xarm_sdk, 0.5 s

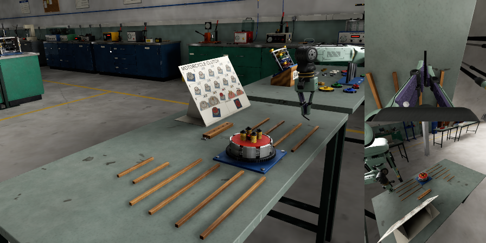R 537 54 59, -9 -2 -100, -96 -28 9, 4. Base. Camera -206 1265 468, 77 -55 -31, -59 -80 -4
arm.set_servo_cartesian([537.2, 53.7, 59.0, 174.9, 0.3, -74.0])
arm.set_gripper_position(29)
base.move(0.0, 0.0, 0.0)

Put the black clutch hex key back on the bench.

arm.set_servo_cartesian([542.5, 47.5, 23.4, 164.2, 0.4, -74.0])
arm.set_gripper_position(0)
